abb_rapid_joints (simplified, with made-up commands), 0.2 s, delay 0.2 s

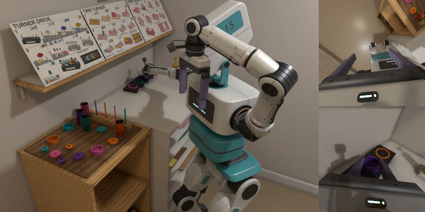R joints 123 119 -117 53 22 -45 -111, 18 -1011 52, -19 -85 -49, -98 22 0, 57. L joints 162 29 -108 91 -27 110 -117, 275 133 425, 0 0 -100, 0 -100 0, 128. Torso joints 317. Base. Camera 755 893 876, -37 -80 -48, -91 42 0
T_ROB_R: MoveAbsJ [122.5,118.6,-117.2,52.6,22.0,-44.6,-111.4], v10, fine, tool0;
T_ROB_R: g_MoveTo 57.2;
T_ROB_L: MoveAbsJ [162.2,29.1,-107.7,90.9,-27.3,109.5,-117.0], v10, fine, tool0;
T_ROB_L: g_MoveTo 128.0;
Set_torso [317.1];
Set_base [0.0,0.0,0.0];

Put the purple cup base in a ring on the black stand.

T_ROB_R: MoveAbsJ [122.4,118.5,-117.1,52.5,22.7,-44.7,-112.0], v10, fine, tool0;
T_ROB_R: g_MoveTo 73.6;
T_ROB_L: MoveAbsJ [162.2,29.2,-107.7,90.9,-27.3,109.6,-117.0], v10, fine, tool0;
Set_base [0.0,-0.1,0.0];
